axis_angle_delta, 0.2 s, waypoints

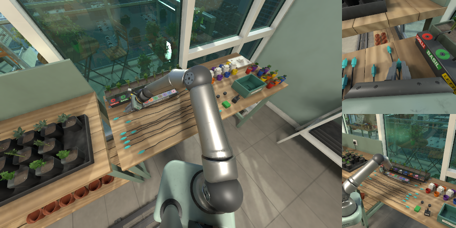R 397 552 35, -35 72 -60, 90 44 0, 13. Base. Head 11 56. Camera 2 164 669, 55 11 -83, 20 -98 0

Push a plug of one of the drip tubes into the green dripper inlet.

position: 0.4 0.5 2.4; rotation: -0.56 -0.37 0.74 12.1; gripper: 0.0
base: 0.0 0.0 0.0
head: 0.2 0.0
